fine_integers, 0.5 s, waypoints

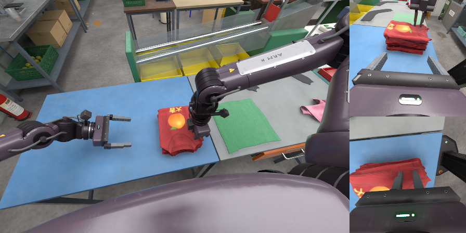R 360 -161 85, 0 0 -100, -100 1 0, 25. L 417 119 119, -1 -91 -41, -100 1 0, 110. Base. Camera 125 -14 613, 54 -12 -83, -22 -98 0
36041,-16076,8453,22099,-22325,-62,2451,41667,11869,11928,15021,-15203,9691,11000,0,0,0

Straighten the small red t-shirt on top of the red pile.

36006,-16071,7436,22109,-22322,-69,2454,41589,11867,11966,15016,-15208,9701,11000,18,-1,0
